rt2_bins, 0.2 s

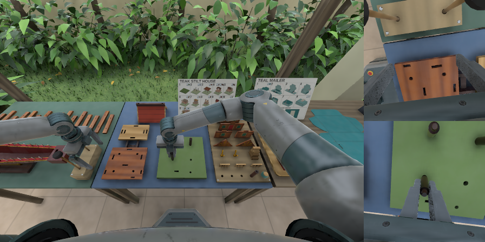R 466 57 851, 0 0 -100, 0 -100 0, 16. L 445 462 899, 0 0 -100, 100 0 0, 128. Base. Head 0 50. Camera 133 3 1550, 64 0 -77, 0 -100 0

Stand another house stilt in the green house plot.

0 129 128 122 128 128 128 255 128 128 128 128 128 128 0 128 128 128 128 128
